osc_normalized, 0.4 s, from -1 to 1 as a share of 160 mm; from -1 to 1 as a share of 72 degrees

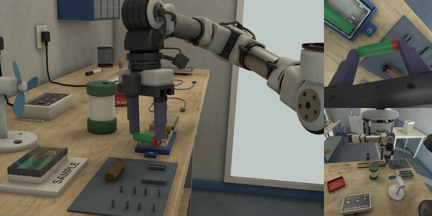R 585 17 61, -6 7 -100, -79 61 9, 64. Camera 468 712 291, 12 -96 -25, -99 -13 3

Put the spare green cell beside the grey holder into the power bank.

[-0.038, -0.136, 0.092, 0.014, -0.046, 0.507, 0.03]
